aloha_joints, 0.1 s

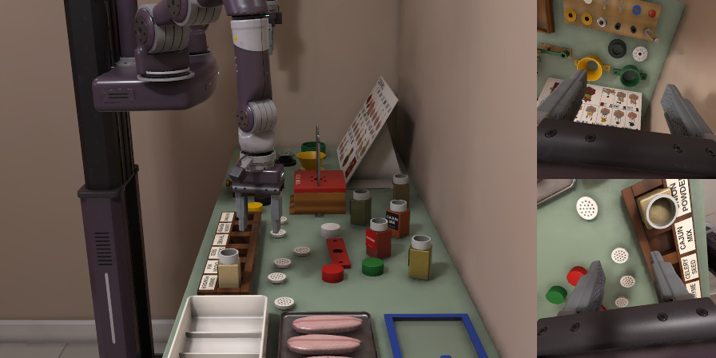R joints 51 67 -12 121 -2 4 -127, 279 -460 145, -1 0 -100, -98 20 1, 58. L joints 54 17 13 110 0 40 -54, 270 477 378, 0 0 -100, 0 100 0, 94. Torso joints 890. Base. Camera 356 -1726 649, -4 95 -31, 100 3 -3
[0.943, 0.298, 0.221, 1.918, -0.001, 0.705, -0.943, 1.00, 0.890, 1.171, -0.206, 2.110, -0.034, 0.072, -2.225, 0.62, 0.890, 0.000, 0.000, 0.000]

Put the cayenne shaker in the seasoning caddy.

[0.944, 0.299, 0.221, 1.918, 0.000, 0.706, -0.944, 1.00, 0.729, 1.189, -0.207, 2.051, -0.006, 0.115, -1.926, 0.68, 0.890, 0.000, 0.000, 0.000]
